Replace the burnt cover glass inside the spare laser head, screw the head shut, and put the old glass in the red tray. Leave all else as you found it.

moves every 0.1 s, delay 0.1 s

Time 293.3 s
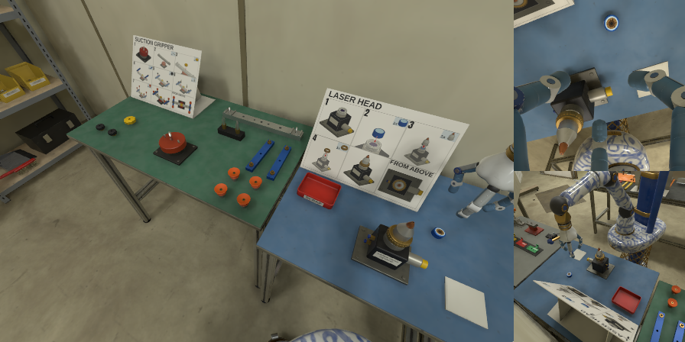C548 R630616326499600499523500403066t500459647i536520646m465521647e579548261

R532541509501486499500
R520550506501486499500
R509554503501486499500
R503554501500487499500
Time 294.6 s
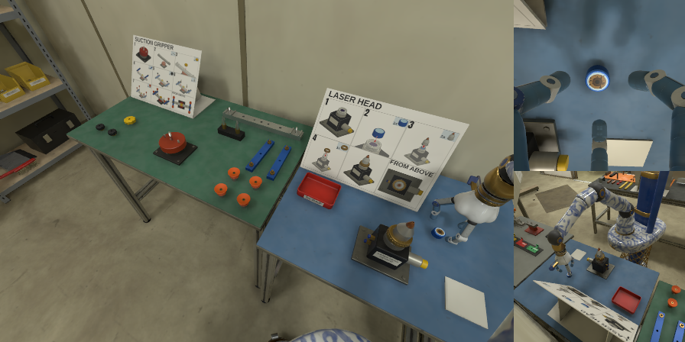C548 R642653329500600500556500417066t500459647i536520646m465521647e595564269

R500523501t500505500i496498500m504497500
R500520501t500505500i496498500m504498500
R500512500t500505500i496498500m504498500
R500504500t500501500i499499500m501500500
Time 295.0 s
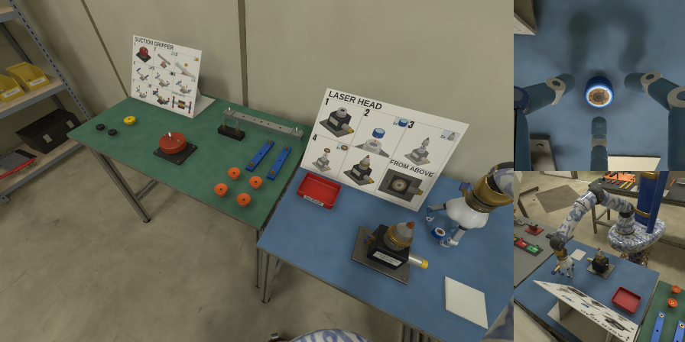C548 R642662330500600500556500417056t500465647i532518646m469518647e596568271

Rt500506498i492496498m508495498
Rt500501500i498499500m501499500
Rt500504499i496498499m504498499
Rt500500501i500500501m500500501
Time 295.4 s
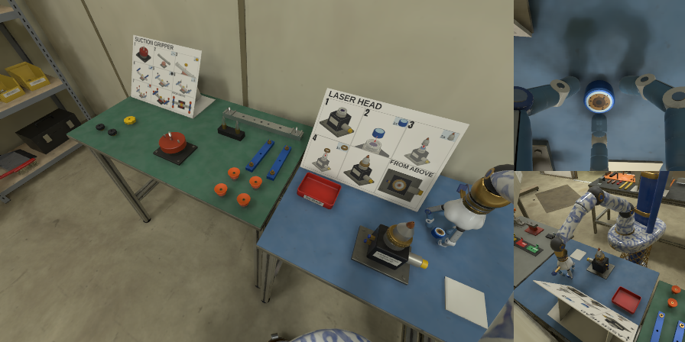C548 R642663330500600500556500417044t500470646i526515646m474515646e596568271

Rt500506501i495497501m505497501
Rt500509501i491495501m508495501
Rt500506498i493496497m508496497
Rt500502500i499499500m502499500
Rt500502500i499499500m502499500
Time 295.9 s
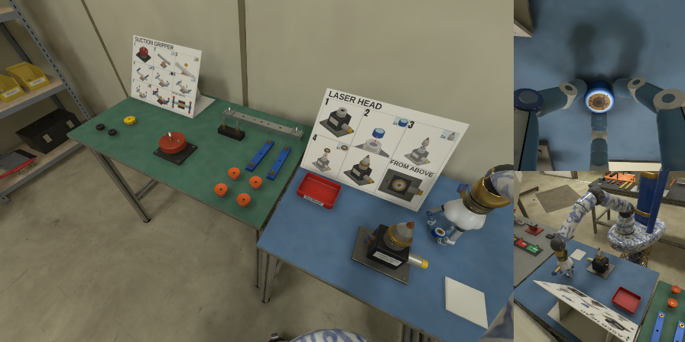C548 R642663330500600500556500417030t500477647i520512646m480511647e596568271

Rt500508498i491495497m509495497
Rt500514494i483490492m517490492
Rt500512495i485492493m514492493
R500498500i486492493m514492493
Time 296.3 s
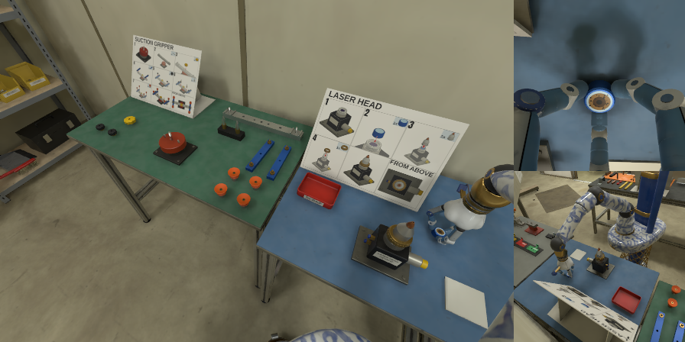C548 R642663330500600500556500417027t500479646i519511646m482511646e596568271

R500495500
R500492500i485491493m515491492
R500489500t500512495
R497479501500494500500i484491492
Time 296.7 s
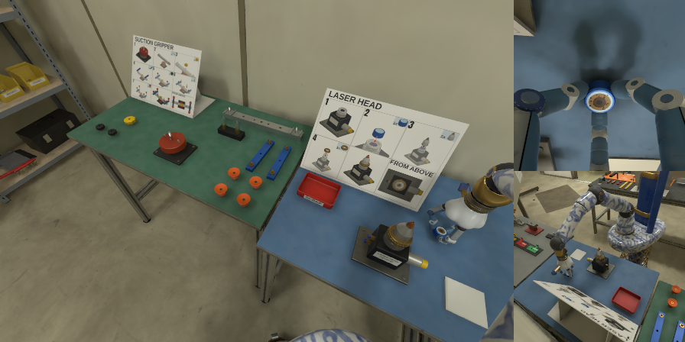C548 R642661330500600500556500417026t500479646i519511646m482510646e596567271

R492469503500488500500
R481464509500483500500m516491492
R468466515500479500500t500514494i483490491m517490491
R458476520500478500500t500515493i481489489m519489489
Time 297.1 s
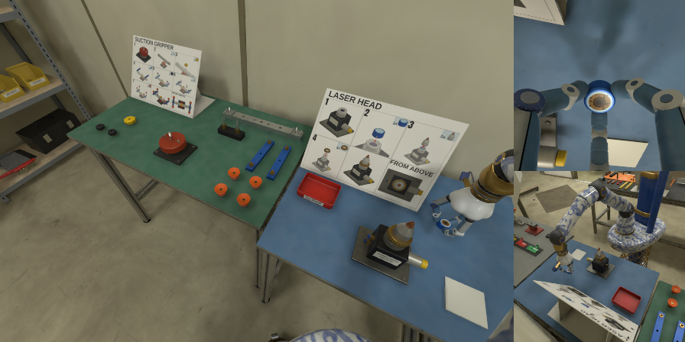C548 R638650332500600500568500427026t500479646i519511646m482510646e592562269

R452487522500478500500
R450496524499478501500
R450499524499478501500i481489490
R449500524500478501500
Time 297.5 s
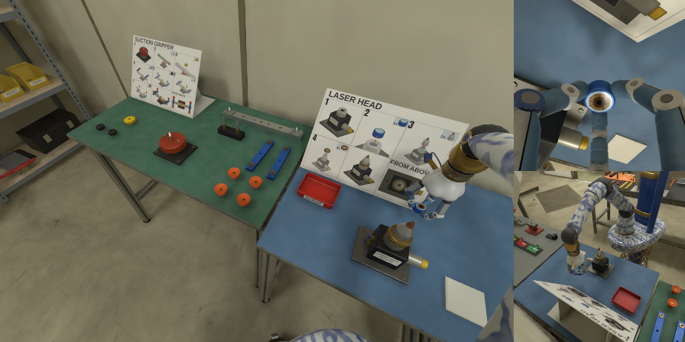C548 R619643341500600500588500453026t500479646i519511646m482510646e585558271

R449500523500478500500e487501510
R449500523500478500500
R450500523500479501500
R450499523501479501500
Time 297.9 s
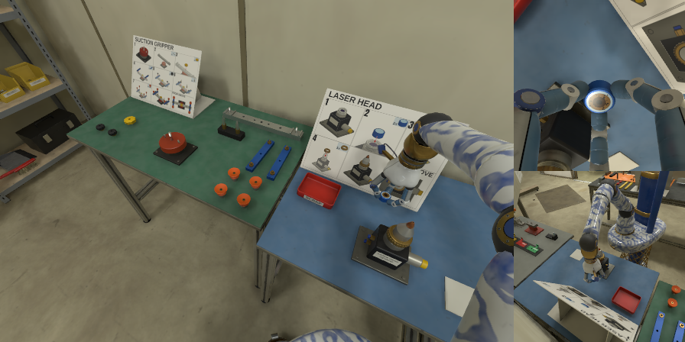C548 R597643351501600500599499484026t500479646i519511646m482510646e578559276

R449499524501478500500
R449500524500478500500
R450501523500478500500
R452503522501479501500
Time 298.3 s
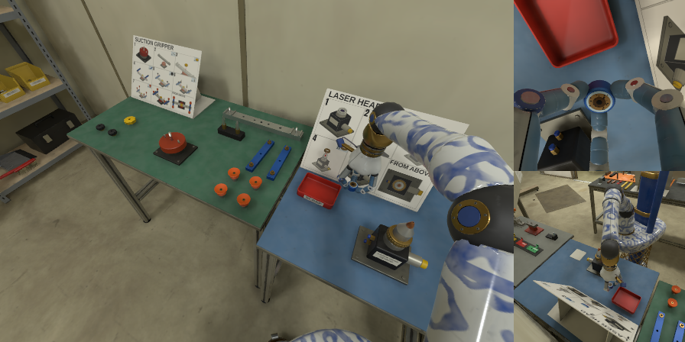C548 R575643362500600500599500517026t500479646i519511646m482510646e571563283

R457507520501480501500
R471514513500484500500
R486518506500489500500
R496512502
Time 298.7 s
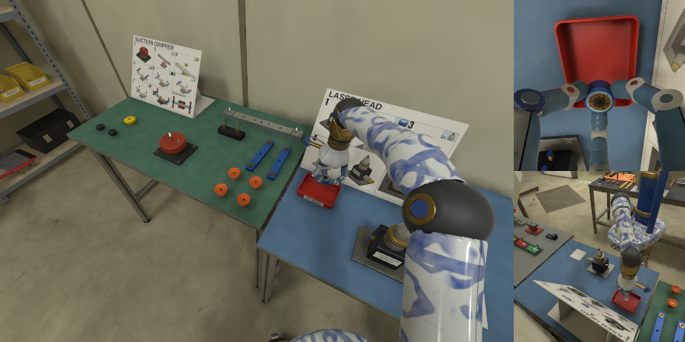C548 R558646370500600500590500544026t500479646i519511646m482510646e564570291

R499504500
R500500500501500500500
hold
hold
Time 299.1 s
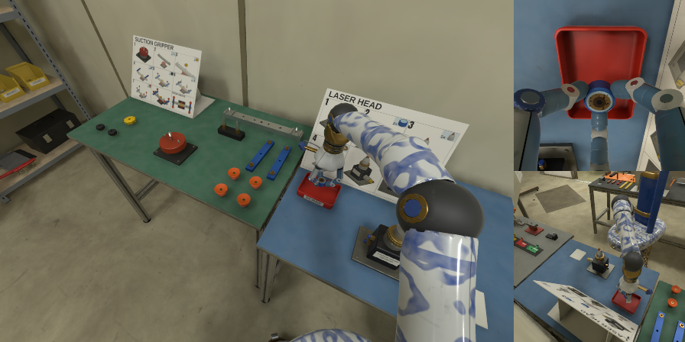C548 R557650371500600500588500548026t500479646i519511646m482510646e563571292

R500507500
R501516499
R501523499
R500524500e505510505
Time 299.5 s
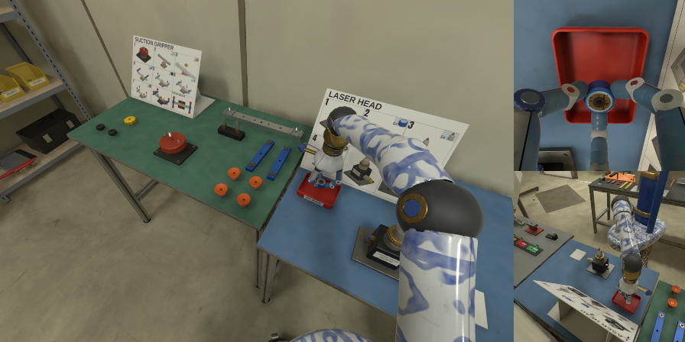C548 R557653371500600500588500548026t500479646i519511646m482510646e564572292

R500519500
R500512500
R500507499
R500505500
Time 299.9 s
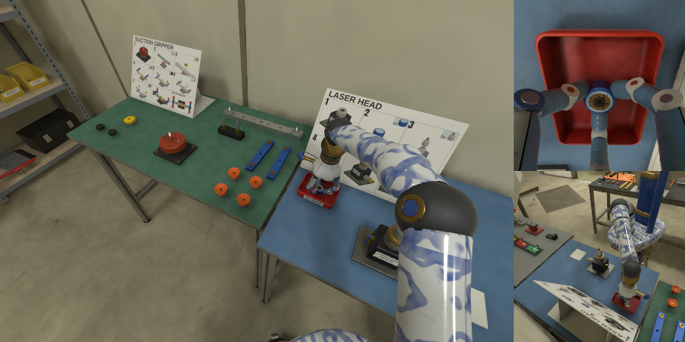C548 R557661371500600500588500548026t500479646i519511646m482510646e565575294

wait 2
Rt500512495i485492493m514491493
Rt500504498i495497498m505497498
Rt500499500i501500500m499500500
Rt500499500i501501500m499501500
Rt500498500i501501500m499501500
R500499499t500498500i502501500m498501500
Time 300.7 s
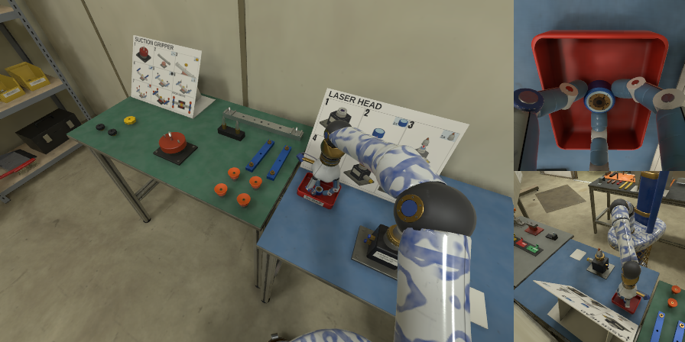C548 R557662371500600500588500548030t500477646i521512646m480511646e565575294

R500490499t500494500i505503500m495503500
R500480500i505503500m495503500
R500468500i503502500
R500459500
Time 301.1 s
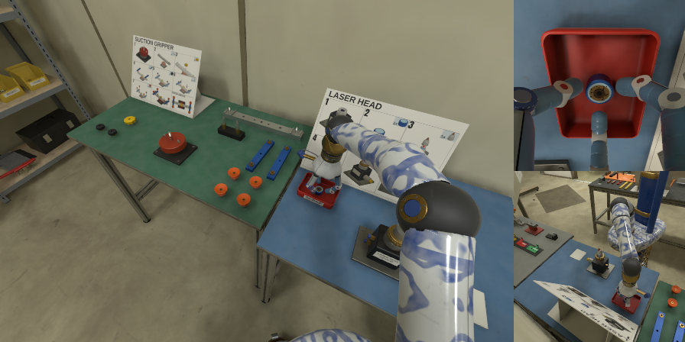C548 R557657371500600500588500548040t500472646i525514646m476514646e565574293

R500453500m499501500
R500453498
R499453494
R499453488
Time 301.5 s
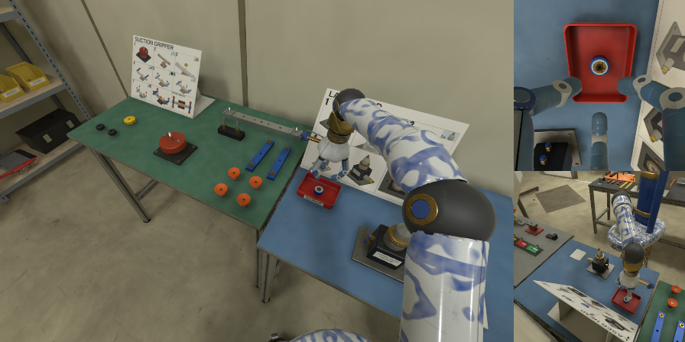C548 R557637370500600501588500548042t500471646i525515646m475515646e563568290

R499456480
R499461472
R499467465
R498474463
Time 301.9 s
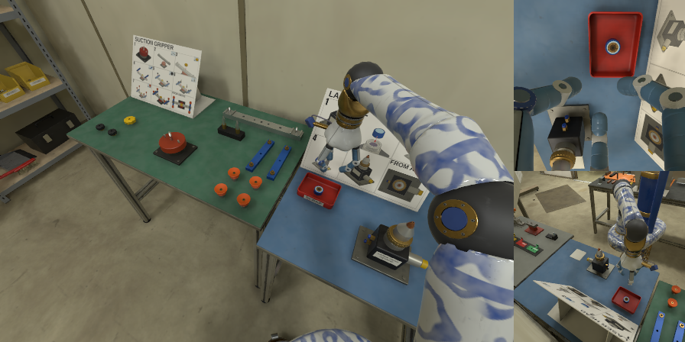C548 R556619361500600501588499548042t500471646i525515646m475515646e562558281

R498482469
R499490478
R500496488
hold
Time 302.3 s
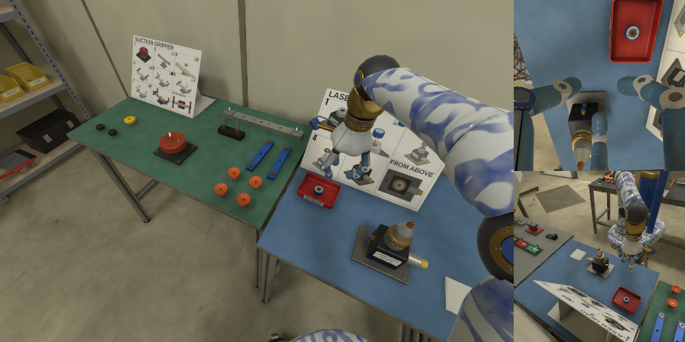C548 R555613349500600501588499548042t500471646i525515646m475515646e562547268

hold
hold
hold
hold
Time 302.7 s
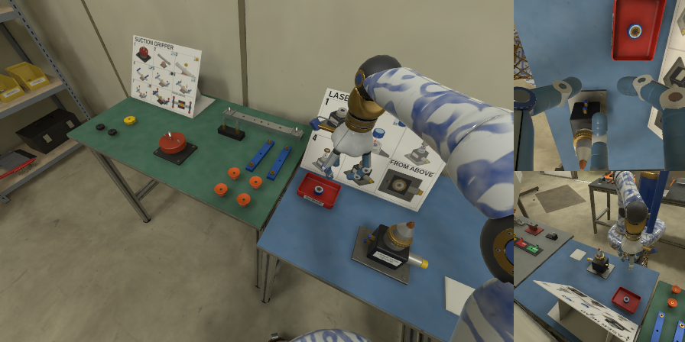C548 R555612348500600500588500548042t500471646i525515646m475515646e562547268

hold
hold
hold
hold
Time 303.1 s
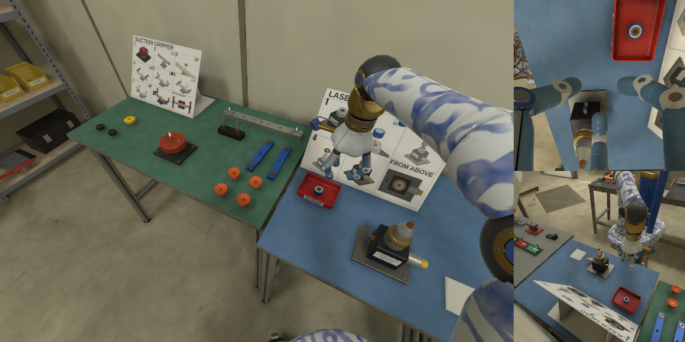C548 R555612348500600500588500548042t500471646i525515646m475515646e562547268

hold
hold
hold
hold
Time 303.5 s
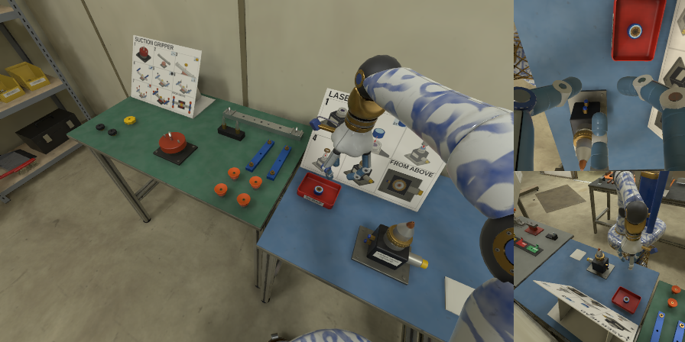C548 R555612348500600500588500548042t500471646i525515646m475515646e562547268

done
